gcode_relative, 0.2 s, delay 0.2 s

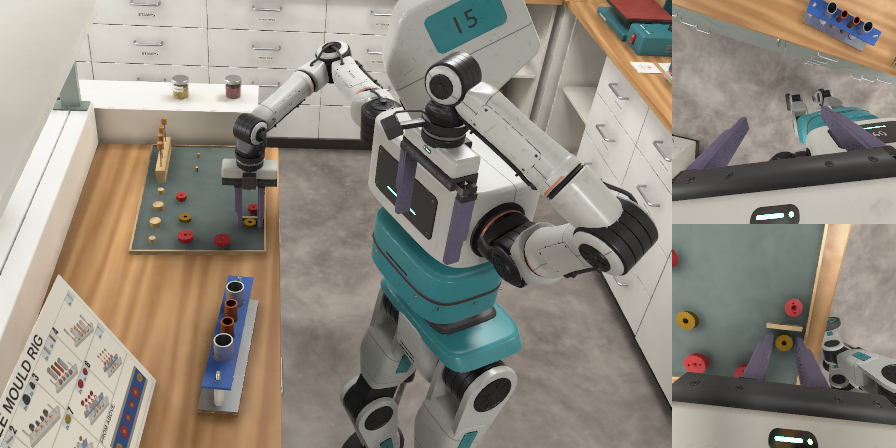R 272 -439 26, 0 0 -100, -90 43 0, 38. L 252 215 455, 0 0 -100, 0 -100 0, 128. Base. Camera 870 970 1169, -41 -69 -60, -88 47 7

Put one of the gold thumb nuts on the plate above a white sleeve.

T1 G91 G1 X0.0 Y0.0 Z0.0 A0.0 B0.0 C0.0 S0.0
